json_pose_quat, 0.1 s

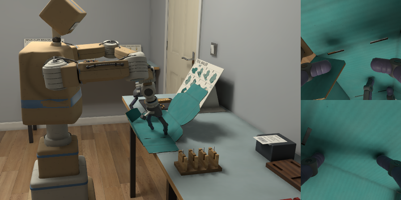R 487 -59 19, 28 18 -94, -52 85 1, 72, tips 0 -45 146, 0 44 147. L 447 112 46, 0 -35 -94, 97 -23 9, 49, tips 0 33 131, 0 -33 131. Base. Camera 82 -1463 589, 24 93 -27, 97 -24 2
{"right": {"position": [0.487, -0.059, 0.019], "rotation": [0.162, -0.265, 0.949, 0.050], "gripper": 0.072, "thumb": [0.000, -0.045, 0.146], "index": [0.000, 0.044, 0.147]}, "left": {"position": [0.447, 0.112, 0.046], "rotation": [0.141, 0.778, 0.603, -0.108], "gripper": 0.049, "thumb": [0.000, 0.033, 0.131], "index": [0.000, -0.033, 0.131]}, "base": [0.000, 0.000, 0.000]}

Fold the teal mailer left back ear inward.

{"right": {"position": [0.486, -0.060, 0.012], "rotation": [0.159, -0.268, 0.949, 0.047], "gripper": 0.077, "thumb": [0.000, -0.046, 0.147], "index": [0.000, 0.047, 0.147]}, "left": {"position": [0.472, 0.137, 0.050], "rotation": [0.141, 0.665, 0.724, -0.119], "index": [0.000, -0.032, 0.132]}}
